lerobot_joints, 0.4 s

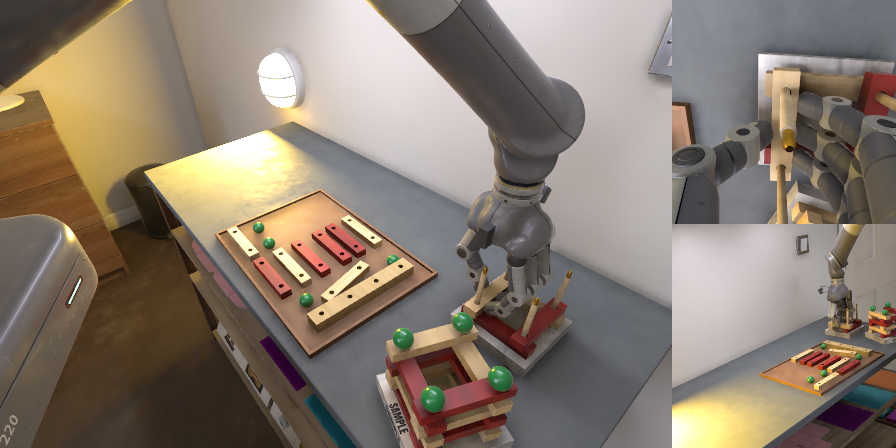R joints -34 61 -25 80 16 53 48, 673 184 63, 1 -2 -100, 44 -90 2, 17, tips 0 -22 176, 30 19 178, 0 19 178, -30 19 178. Torso joints 849. Base. Camera 366 -195 531, 12 79 -60, 98 -20 -6
{"j1.pos": -33.5, "j2.pos": 61.0, "j3.pos": -25.4, "j4.pos": 80.4, "j5.pos": 16.4, "j6.pos": 52.8, "j7.pos": 48.0, "grip.pos": 11, "thumb_x.pos": 0.0, "thumb_y.pos": -21.7, "thumb_z.pos": 175.9, "index_x.pos": 30.3, "index_y.pos": 18.7, "index_z.pos": 178.1, "middle_x.pos": 0.0, "middle_y.pos": 18.6, "middle_z.pos": 178.4, "ring_x.pos": -30.3, "ring_y.pos": 18.6, "ring_z.pos": 178.1, "t1.pos": 848.6, "forward.pos": 0.0, "left.pos": 0.0, "turn_left.pos": 0.0}

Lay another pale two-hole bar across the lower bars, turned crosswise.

{"j1.pos": -33.5, "j2.pos": 60.9, "j3.pos": -25.4, "j4.pos": 80.5, "j5.pos": 16.5, "j6.pos": 52.6, "j7.pos": 48.0, "grip.pos": 10, "thumb_x.pos": 0.0, "thumb_y.pos": -22.2, "thumb_z.pos": 175.9, "index_x.pos": 30.3, "index_y.pos": 19.3, "index_z.pos": 178.1, "middle_x.pos": 0.0, "middle_y.pos": 18.7, "middle_z.pos": 178.4, "ring_x.pos": -30.3, "ring_y.pos": 18.7, "ring_z.pos": 178.1, "t1.pos": 848.7, "forward.pos": 0.0, "left.pos": 0.0, "turn_left.pos": 0.0}
